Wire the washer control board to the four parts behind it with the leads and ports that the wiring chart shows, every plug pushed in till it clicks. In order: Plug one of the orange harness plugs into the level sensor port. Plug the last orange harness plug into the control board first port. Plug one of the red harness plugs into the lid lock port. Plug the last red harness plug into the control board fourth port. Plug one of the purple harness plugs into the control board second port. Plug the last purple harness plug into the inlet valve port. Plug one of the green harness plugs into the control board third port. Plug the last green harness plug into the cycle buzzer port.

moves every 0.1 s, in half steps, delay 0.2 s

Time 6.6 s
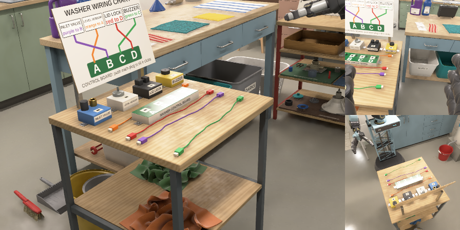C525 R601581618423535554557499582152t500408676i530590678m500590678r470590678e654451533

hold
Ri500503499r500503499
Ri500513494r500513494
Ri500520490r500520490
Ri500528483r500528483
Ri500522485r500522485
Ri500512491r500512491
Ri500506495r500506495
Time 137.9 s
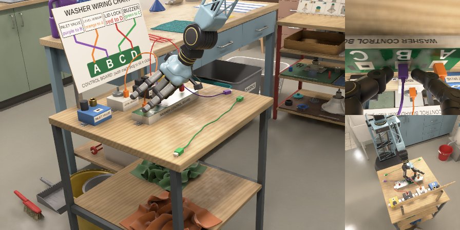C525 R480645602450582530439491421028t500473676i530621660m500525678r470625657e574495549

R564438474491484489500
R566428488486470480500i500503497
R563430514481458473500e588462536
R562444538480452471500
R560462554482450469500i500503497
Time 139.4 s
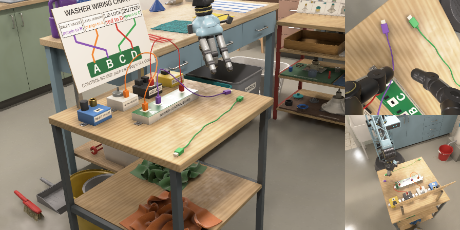C525 R526625623515599500527496404028t500473676i530616665m500525678r470625657e591492563

R539580539527476449500i500505496
R527586528522482458500i500505496
R514580514514488472500i500505496
R505556507508494485500i500504496
R502528502
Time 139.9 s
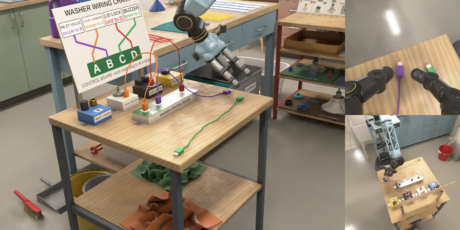C525 R539640635551582526548499412028t500473676i530621661m500525678r470625657e570508558

hold
hold
hold
R500516500
R498530498
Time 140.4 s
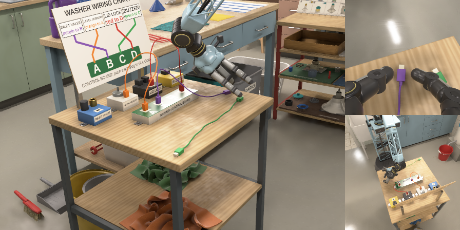C525 R539647636555578531550499413028t500473676i530624657m500525678r470625657e565515558

R498538498
R498530500
R500522500
R500516500
hold
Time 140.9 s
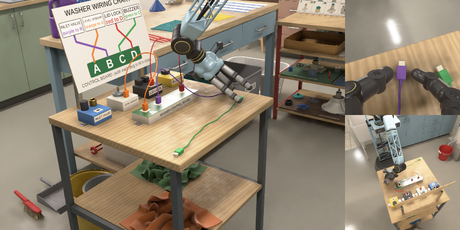C525 R539654636555577531550498413028t500473676i530624657m500525678r470625657e563520559

R500504500500502502500
hold
hold
R500502498t500500501m500499500
Rt500504500m500495500
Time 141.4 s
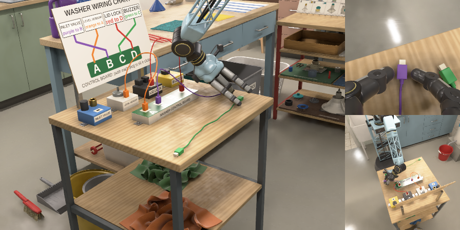C525 R539655636555578531549500413027t500474675i530624657m500525678r470625657e563521559

hold
Rt500505500m500495500
Rt500505500m500495500
R502506498t500505500m500495500
R502508498t500505500m500495500
Rt500505500m500499500
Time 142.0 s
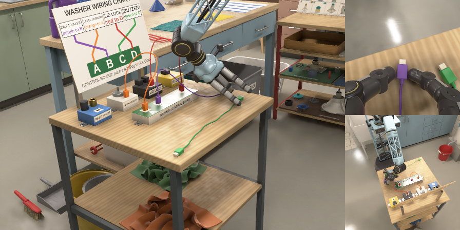C525 R539655636555578531549500413018t500477676i530624657m500519678r470625657e563521559

Rt500503499i500499501m500497499r500499501
R502508498t500505498i500495505m500492497r500497503
R502504498t500507497i500493506m500489496r500492507
R502496498i500493506m500490496r500491507
R502488498t500508497i500492506r500491507
R500478498i500492506r500492506
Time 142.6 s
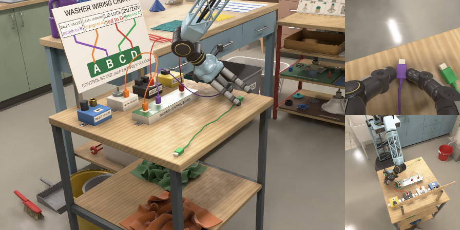C525 R539655636555578531549500413014t500478676i530622659m500516678r470623658e562521559

R496472498t500507498i500492506m500492497r500492505
R494470497t500504499i500492505m500495498r500492505
R496480498t500503499i500496502m500496498r500495503
Ri500500499r500497502
Ri500500499r500499500
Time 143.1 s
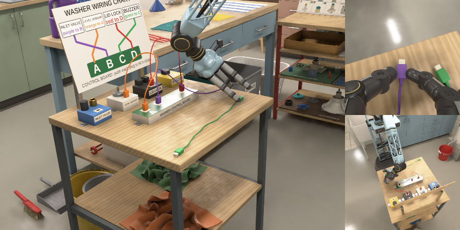C525 R538650636555578530549499413013t500479676i530609669m500516678r470609669e564517558

Ri500501499r500501499
R498496500t500504499m500494498
R489476489502502502500t500505499i500499501m500493498r500499500
R477458475501504508500i500496503m500492498r500497502
R462448453502508514500t500506498i500494504m500492497r500495503
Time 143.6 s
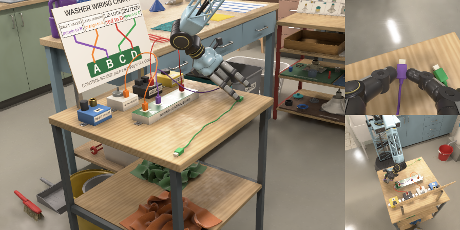C525 R538649635555578530549499413013t500479676i530608669m500516678r470607670e564517558

R450454435501512520500t500505498m500492497r500496503
R441466424501516526500i500496502r500496502
R442476422502518529500i500497501m500492497
R442484422502518531500t500506498i500496502m500490497r500496502
R442488420502518534500t500508497i500496502m500489495r500496502
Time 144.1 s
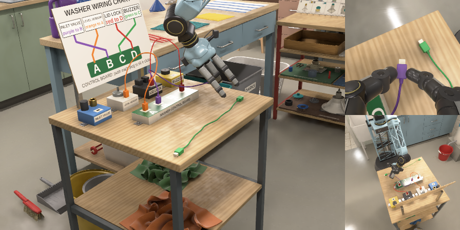C525 R526638621544586527540508409013t500479676i530601673m500516678r470601673e567505551

R444490422501518536500t500509497i500496502m500487495r500496502
R445488424501520536500t500510496m500486494r500497502
R443490424501520536500t500511496i500497501m500484494r500498501
R443488424503520539500r500498501e514458453
R445488426503522539500e513460449
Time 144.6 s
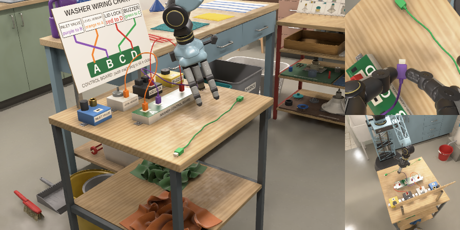C525 R511635601521595524519520404012t500480676i530596675m500515678r470597676e571493542

R443486428503522541500e513462449
R440486434503520541500e508468451
R437486439503520539500e501476448
R428486448503520539500e491486448
R421488459503520539500e483496447
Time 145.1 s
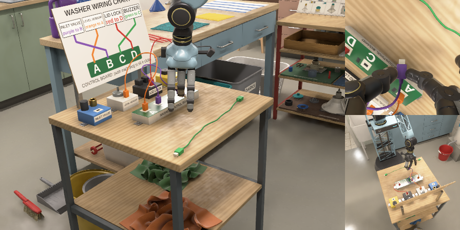C525 R495632582492596526492525404012t500480676i530594676m500515678r470595676e573484529

R415490475503520539500e473506446
R411492486503520539500
R407494500505520539500
R406496508505520539500
R405498514505518537500
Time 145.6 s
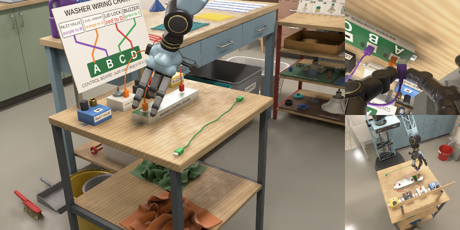C525 R473629574466589532466520408012t500480676i530594676m500515678r470595676e568484515

R403502520506518535500
R402506526506518533500
R402510528504516533500
R403514530504514529500
R412522529505512525500
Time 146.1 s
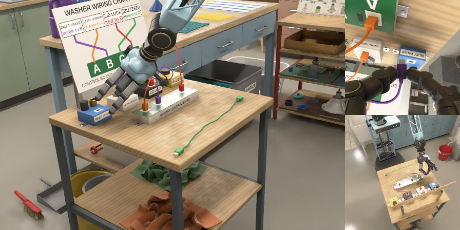C525 R448629579448574542446509416012t500480676i530594676m500515678r470595676e554496502

R428528523506510519500
R449532518504506513500
R472530513
R485528508501500504500
R494518503502500502500t500509497m500487495r500499500
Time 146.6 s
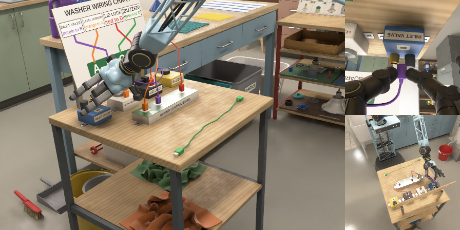C525 R430634584440565548438501421011t500480676i530594676m500515678r470595676e541516495

Rt500505498m500492497
Rt500504498i500502500m500493497r500501499
Ri500503499r500504498
Ri500504498r500505498
hold
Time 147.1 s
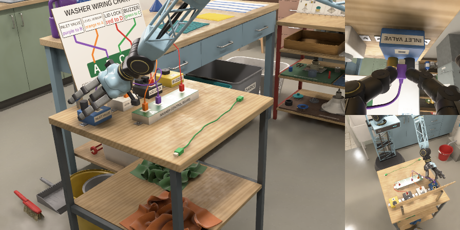C525 R428638585439563548438501421012t500480676i530595676m500515678r470594676e539521495

R500502502
R499508504500498500500
R499514504500496502500
R500516502
R500514500
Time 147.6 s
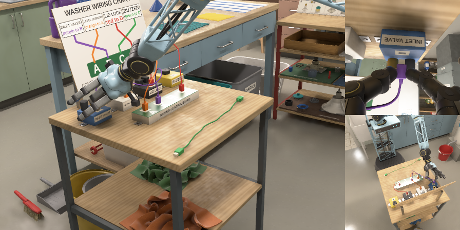C525 R428639586439563548439501421013t500479676i530599674m500515678r470599674e539521495

R500510500
R500506500
R500504500
hold
R500502500
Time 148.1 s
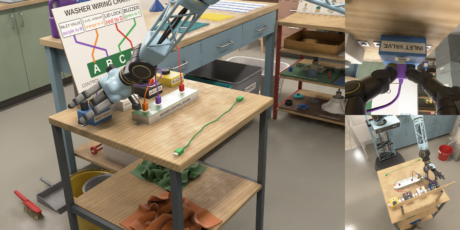C525 R428642586438563547440500420013t500479675i530599674m500515678r470599674e538523496

hold
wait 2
Rt500507498m500490496
Ri500498501r500498501
Rt500508498i500497502r500497501
R500502500m500489496r500496502
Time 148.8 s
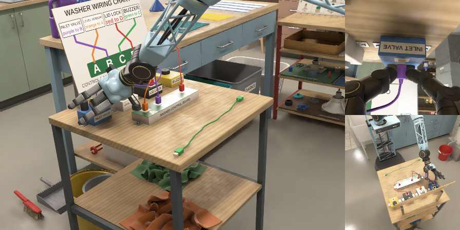C525 R428643586438563547440500420012t500479675i530599674m500515678r470599674e538524496

R500504500
R500506500
R500510502t500508497i500498500m500488495
R498512502t500510496m500485494
R498514502t500511496i500499500m500483493
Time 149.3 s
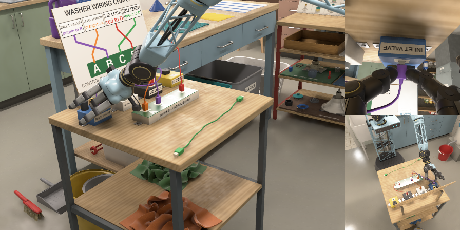C525 R428643586438563547440500420012t500480676i530596676m500515678r470595676e538524496

R498516502t500512495m500481492
R500518502t500514495m500478491
R500518502498500498500t500515494m500476489
R500518502
R498516502
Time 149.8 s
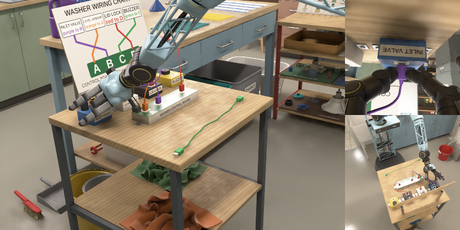C525 R428644586438562547440500420011t500481675i530595676m500515677r470595676e537525496

R500510502r500499500
R500506502
R500504502
hold
hold
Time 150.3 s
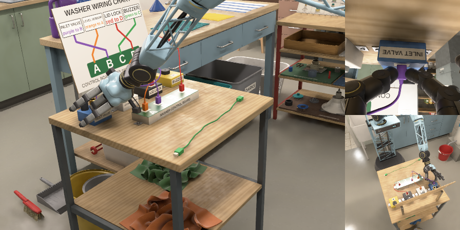C525 R428645586438563547440500420010t500481675i530595676m500514677r470594676e537525497

Rt500508497m500488495
Rt500501500m500499500
Rt500499500m500501500
hold
Rt500499500
Rt500499500m500501500
Rt500495500i500502499m500505500r500502499
Rt500493500i500514492m500509500r500515492
Rt500493500i500520489r500520489
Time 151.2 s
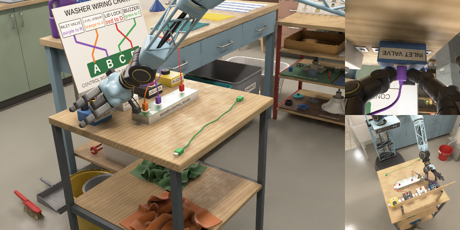C525 R428646586438563547440500420015t500478676i530595676m500517678r470594676e537526497

R500500500t500497500i500518489m500504500r500517490
R502496496t500501500i500513491r500514490
R507492491i500511492r500512491
R512484481t500501500
R518480472i500505496r500506496
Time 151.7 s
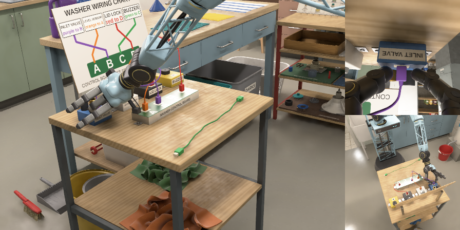C525 R428646586438563547440500420029t500472676i530615664m500525678r470615665e537525497

R520470456i500502498
R526458437
R527444415498504498500
R526432405495512495500r500501499
R521430404487524492500
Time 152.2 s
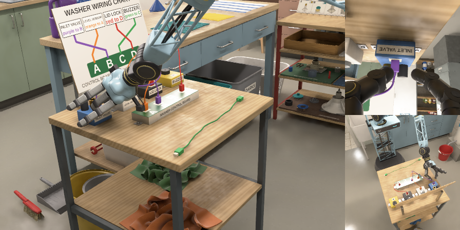C525 R432639576438563547440500420028t500473676i530624657m500525678r470624658e541518488

R520436412477536489500
R522448422471546488500r500502498e526480423
R529458429469554490500e519492432
R540476437465556491500e514496451
R555494453463558493500e513490479
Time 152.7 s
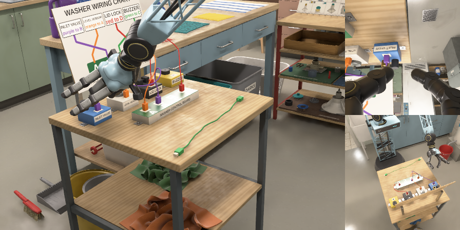C525 R439623554453573549423494436028t500473676i530625657m500525678r470623659e550506466

R567510466458556497500r500503497e511482506
R572518473456556500500e513470528
R574520477453554504500
R573520481451550508500
R573520481448544509500
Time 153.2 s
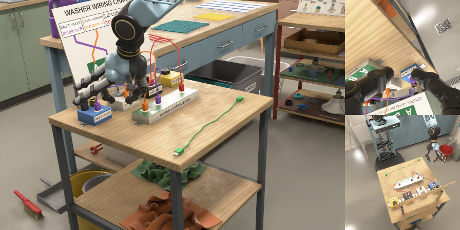C525 R454623542478590538403482484028t500473676i530625657m500525678r470623659e554501462

R571520481446540511500
R569520483446534513500e537446604
R567520482446530513500e532460593
R567520480446526513500e524474578
R571524481444524513500e511488568
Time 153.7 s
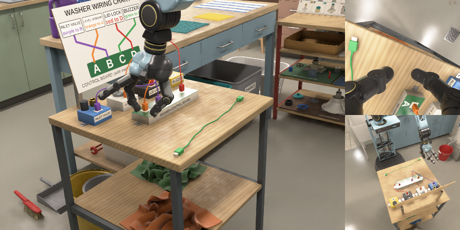C525 R472628536478597505407477530028t500473676i530625657m500525678r470622659e561487482

R573528481442522513500e498504562
R571544483442518513500e484524577
R563560484444516511500
R541568491459512509500e475548602
R520564499475506505500
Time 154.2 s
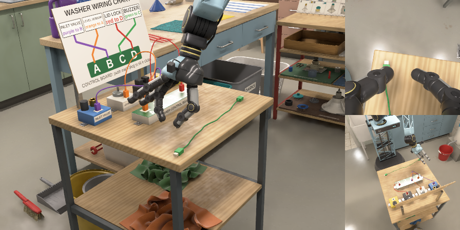C525 R490635530465588467418489557028t500473676i530625657m500525678r470622659e563485498

R508542499488502502500
hold
R500502500
hold
hold
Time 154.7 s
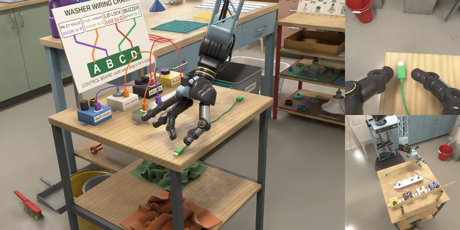C525 R495648528459578452422498563028t500473676i530625657m500525678r470622659e558494513

hold
R500514500
R498530498
R496538498500502500500
R498532500
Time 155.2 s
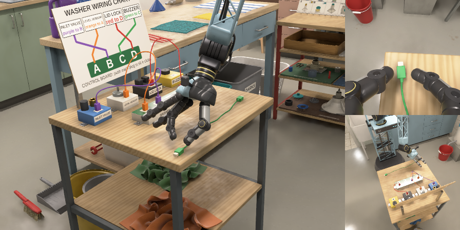C525 R495648528459578452422498563028t500473676i530625657m500525678r470622659e558495514

R502522502
R502516502
hold
hold
R500504500t500502500m500497500r500502498
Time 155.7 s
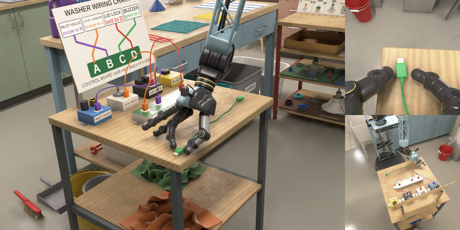C525 R495655528459577452423498563028t500473675i530625657m500525678r470622659e555499516

R500502500t500504500m500496500
Rm500496500
Rm500496500
R498504500t500504500m500496500
R498506500t500504500m500496500
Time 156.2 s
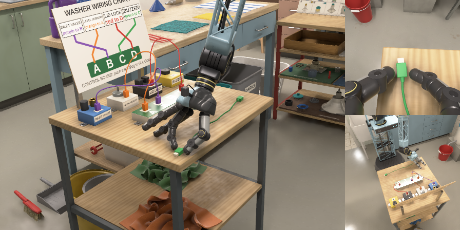C525 R495655528459577452423499563023t500475676i530625657m500521678r470621660e555500516

Rt500504500m500496500
R498508500t500505500m500496500
Rm500496500
Rt500505500m500496500
R498502500t500502499m500498499
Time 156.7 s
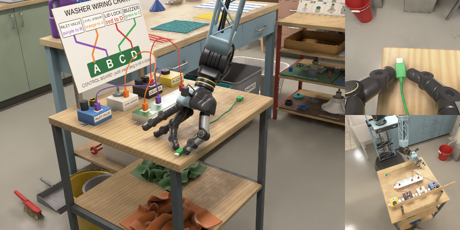C525 R495655528459577451423499563016t500477676i530625657m500516678r470621660e554500516

R498496500t500505498i500496504m500494497r500501499
R498488500t500507497i500493506m500490496r500496503
R500478502t500506498i500493506m500492497r500493506
R501472504t500504499i500492506m500495499r500494505
R503470504t500503499i500492506m500497499r500499501e511480489
R502478502r500501499
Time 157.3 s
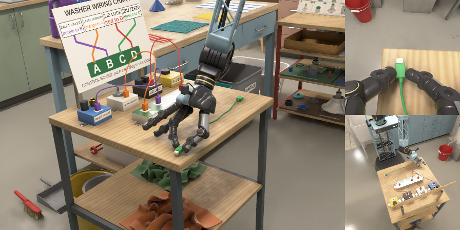C525 R495653528459578452423498563013t500478676i530619662m500514677r470615665e556498516

Ri500495503
Ri500498501
R502502502i500499501r500499500
hold
Ri500499500r500497502
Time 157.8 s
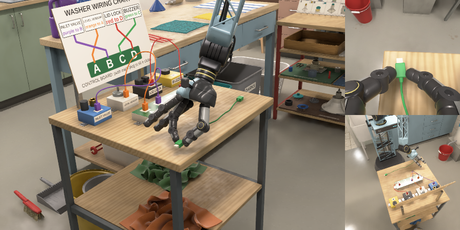C525 R495649529459578452423498563014t500478676i530610668m500515678r470615665e558495514

Ri500501499r500496502
R501490506504498501500t500504499i500500499m500493498r500495503
R501474520510496499500i500496503r500494504
R499462536522492499500i500493504m500493497r500494504
R496462548534484498500t500505498i500493504r500494504
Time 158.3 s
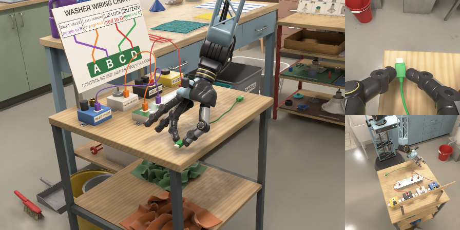C525 R496649529459578453422497563014t500478676i530610668m500515678r470609668e558494514

R491468555545478498500t500506498m500492497r500494503
R488476559551476497500t500507498i500494503m500491497r500495503e510478439
R489480557553474497500t500508498i500494503m500489496r500495502e504484436
R491484553553474497500t500509497i500494503m500488495r500495502e502490438
R493486554553472497500i500496502m500486494r500496502e499494443
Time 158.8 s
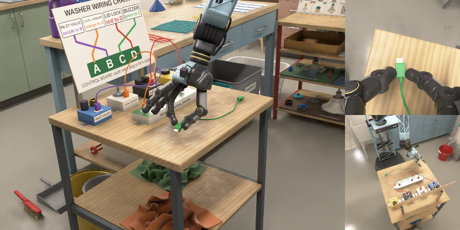C525 R494641542465590473414481548013t500478676i530602673m500514678r470601673e562487505

R497492552553470497500t500510496m500484493r500497501e499498447
R497494552551470497500i500498501
R501496553551470497500m500485494
R503496553549468496500
R507500551545468498500
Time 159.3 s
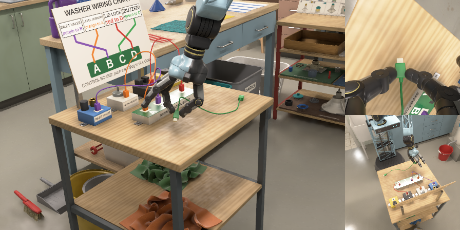C525 R493638556470595506406469513012t500479676i530596676m500514677r470595676e563485492

R506500545536472499500
R508500535526480499500
R505502523518484500500
R504502519516486500500t500508497i500499500m500487495
R505500523514488502500m500488495
